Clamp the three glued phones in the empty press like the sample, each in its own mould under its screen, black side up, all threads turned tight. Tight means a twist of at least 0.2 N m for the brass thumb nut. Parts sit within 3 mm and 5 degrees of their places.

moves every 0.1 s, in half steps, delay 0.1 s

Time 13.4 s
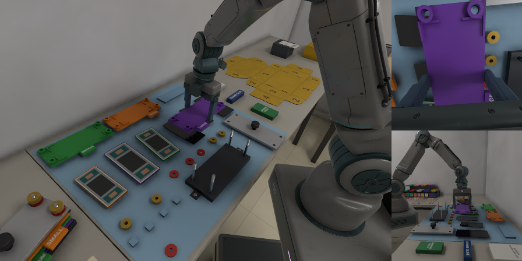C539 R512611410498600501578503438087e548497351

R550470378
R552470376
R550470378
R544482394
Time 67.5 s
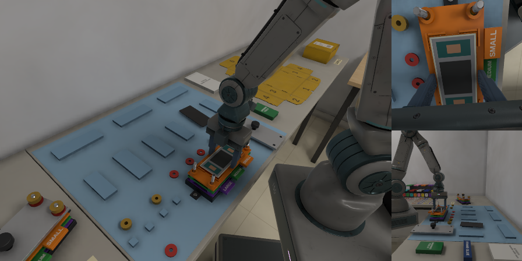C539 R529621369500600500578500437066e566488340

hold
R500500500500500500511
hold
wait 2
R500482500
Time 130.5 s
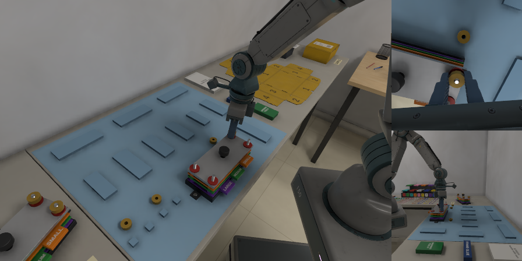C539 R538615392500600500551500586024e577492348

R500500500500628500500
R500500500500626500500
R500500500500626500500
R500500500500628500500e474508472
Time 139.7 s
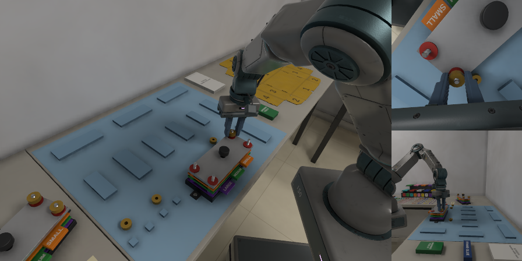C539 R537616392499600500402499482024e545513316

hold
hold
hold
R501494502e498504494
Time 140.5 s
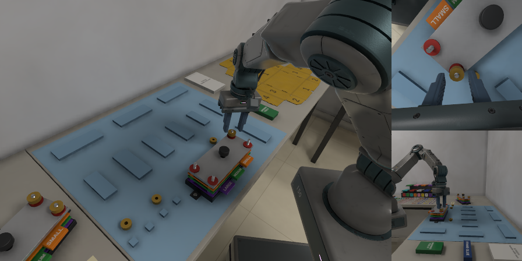C539 R537610392500600500403500477037e544514313

R491486508500430500500
R491492508500416500500
R488496508500402500500e542456540
R485496510500392500500e546454550
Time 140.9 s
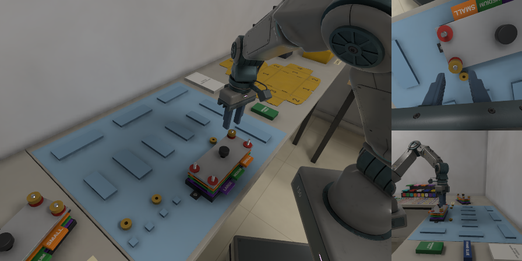C539 R536607394500600500427500431037e549509316

R486500512500388500500e541462551
R486502512500386500500
R485504510500386500500
R485504510500386500500
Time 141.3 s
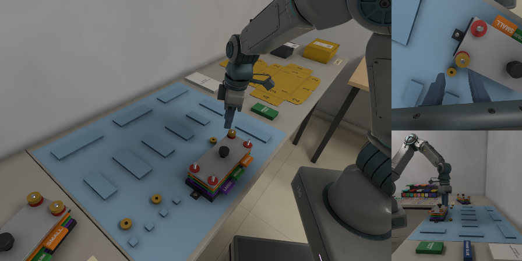C539 R533607396500600500498500400037e557501326

R485504510500386500500
R485504510500386500500
R487506509500386500500
R487508509500386500500
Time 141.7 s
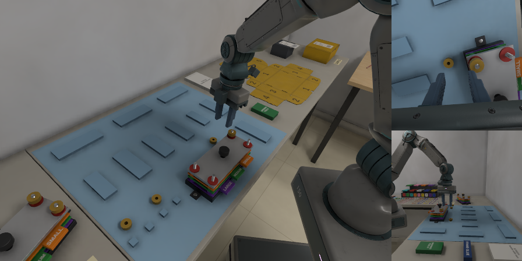C539 R529609398500600500578500437037e563497336

R488510510500386500500
R488514510500386500500
R487520509500386500500
R488530508500388500500
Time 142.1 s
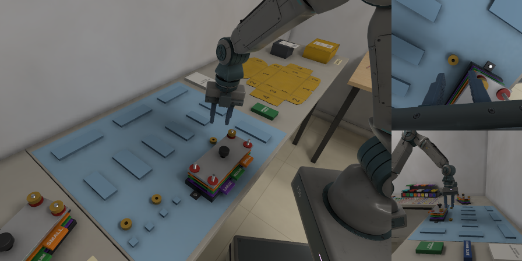C539 R527611400500600500600500503037e565497342

R492550507500394500500e483516536
R497564503500404500500
R500562500499426498500
R500544500500450500500
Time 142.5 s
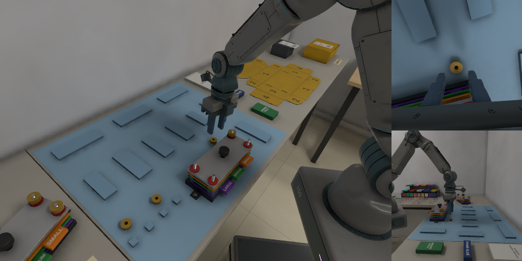C539 R526623401500600500570500572037e561501352

R500522500500474500500
R499508498
hold
hold
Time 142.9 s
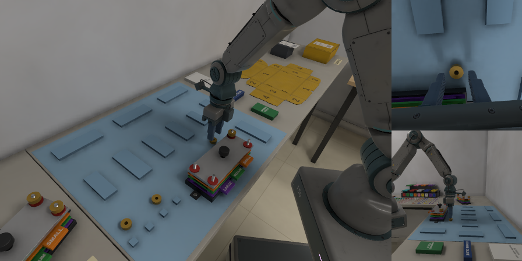C539 R526626401500600500561500579037e560502354

R500518500
R500534500500498500500
R500538500
R500526500
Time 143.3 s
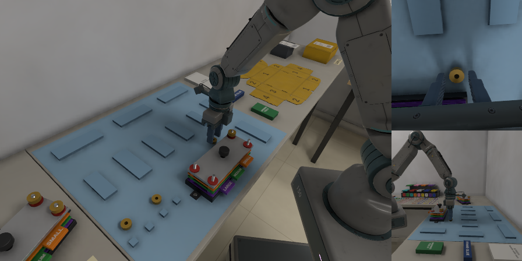C539 R525631401500600500560500580037e557504356

R502512499
hold
hold
R500500500
R500500500500500500476
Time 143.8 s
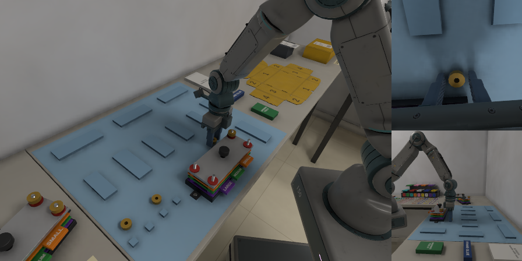C539 R526633401500600500560500580037e556505356

hold
hold
hold
R500494500
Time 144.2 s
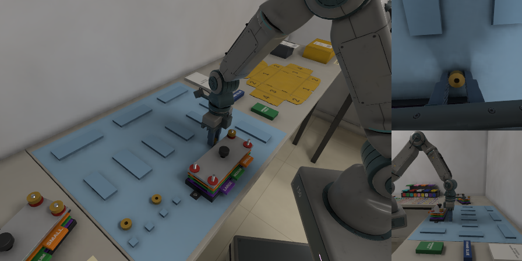C539 R526633401500600500560500580025e556505356

R500468500
R500434500
R499398498501496502500
R499384493500484500500
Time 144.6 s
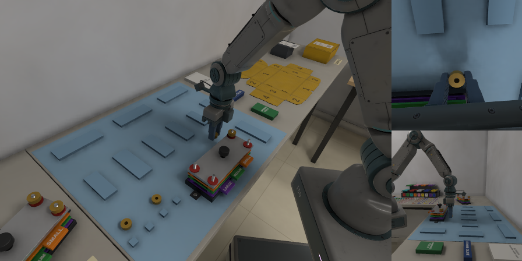C539 R526624401500600500560500580025e560502354

R498402473500448500500
R495436451500410500500
R493468437500388500500
R493488437500382500500
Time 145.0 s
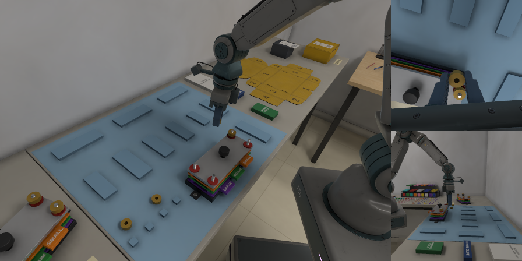C539 R525606393499600500510500600025e576492347

R493500437500382500500
R493504437500384500500
R495502436500384500500
R493502437500384500500
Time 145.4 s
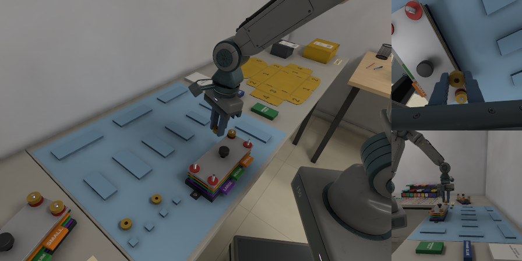C539 R524606381499600500441500581025e579490345

R493502437500382500500
R493502437500382500500
R495502439500382500500
R495502439500384500500
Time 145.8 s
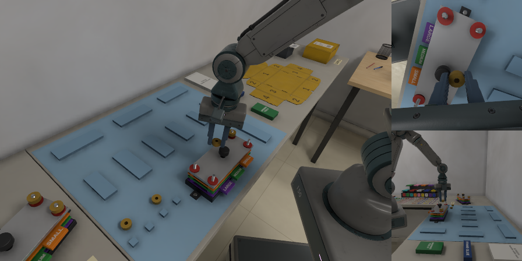C539 R522606369500600500401500511025e583489344

R493502437500384500500
R493502437500382500500
R493502437498384501500
R495502441498388501500
